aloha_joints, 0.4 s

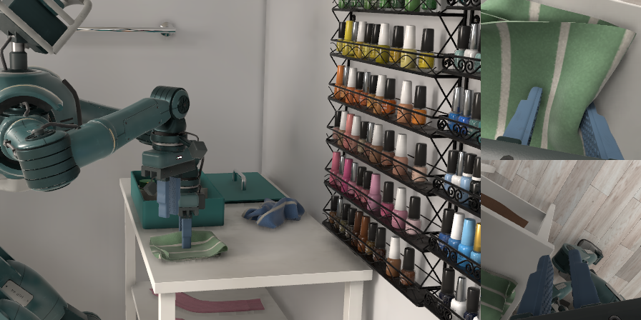R joints 91 84 -76 129 -80 102 -89, 318 -340 872, 0 0 -100, -71 -71 0, 18. L joints 76 8 -90 93 76 -87 -96, 395 -52 714, 0 -3 -100, 1 100 -3, 40. Torso joints 234. Base. Camera 128 -1768 1273, 22 95 -20, 98 -22 2
[1.327, 0.134, -1.575, 1.616, 1.331, -1.517, -1.669, 0.36, 1.596, 1.472, -1.330, 2.249, -1.396, 1.776, -1.562, 0.16, 0.234, 0.000, 0.000, 0.000]

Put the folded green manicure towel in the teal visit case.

[1.322, 0.083, -1.583, 1.560, 1.332, -1.525, -1.672, 0.18, 1.597, 1.471, -1.330, 2.246, -1.395, 1.777, -1.563, 0.16, 0.234, 0.000, 0.000, 0.000]
